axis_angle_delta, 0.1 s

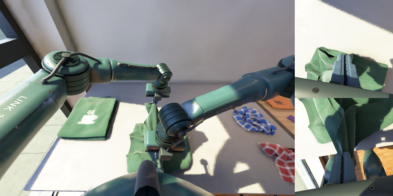R 280 -41 985, 1 10 -99, -1 -99 -10, 2. L 560 -42 985, 26 8 -96, 0 -100 -8, 3. Base. Head 0 41. Camera 113 0 1403, 75 0 -66, 0 -100 0

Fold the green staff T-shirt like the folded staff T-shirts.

right position: -0.3 -1.0 0.9; rotation: 0.37 0.93 0.04 0.9; gripper: 0.0
left position: 0.2 -0.9 0.9; rotation: 0.70 -0.58 -0.42 0.9; gripper: 0.0
base: 0.0 0.0 0.0
head: 0.0 0.1
